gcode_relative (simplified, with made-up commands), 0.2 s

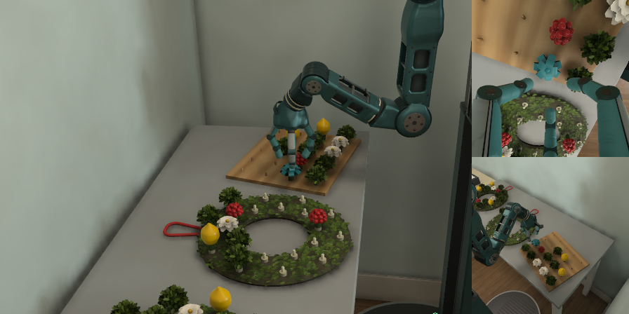R 381 -8 950, 0 1 -100, -88 48 0, 61, tips 0 -39 152, 34 19 152, -33 19 152. Base. Camera 331 1445 1695, 12 -88 -45, -99 -10 -7

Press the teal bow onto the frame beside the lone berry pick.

G91 G1 X4.9 Y-20.5 Z0.2 A-0.3 B-0.3 C-1.1 S61.0
